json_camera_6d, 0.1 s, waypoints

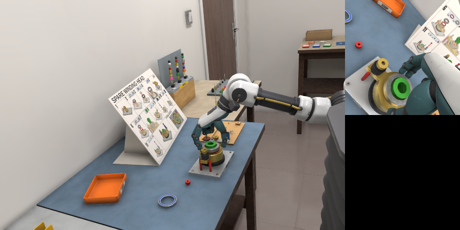R 133 101 1027, 13 92 36, -98 6 21, 66, tips 15 6 124, 24 87 125, 6 88 125, -9 40 62, -21 39 57. Base. Camera 567, -13 -92 -37
{"arm": {"position": [0.133, 0.101, 1.027], "rotation": [-0.168, 0.378, -0.911, -0.977, 0.062, 0.205], "gripper": 0.066, "thumb": [0.015, 0.006, 0.124], "index": [0.024, 0.087, 0.125], "middle": [0.006, 0.088, 0.125], "ring": [-0.009, 0.040, 0.062], "little": [-0.021, 0.039, 0.057]}, "base": [0.000, 0.000, 0.000]}

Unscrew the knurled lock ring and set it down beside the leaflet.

{"arm": {"position": [0.132, 0.101, 1.026], "rotation": [-0.430, 0.387, -0.816, -0.893, -0.048, 0.448], "gripper": 0.066, "thumb": [0.015, 0.007, 0.124], "index": [0.024, 0.087, 0.125], "middle": [0.006, 0.088, 0.125], "ring": [-0.009, 0.041, 0.062], "little": [-0.021, 0.039, 0.058]}, "base": [0.000, 0.000, 0.000]}
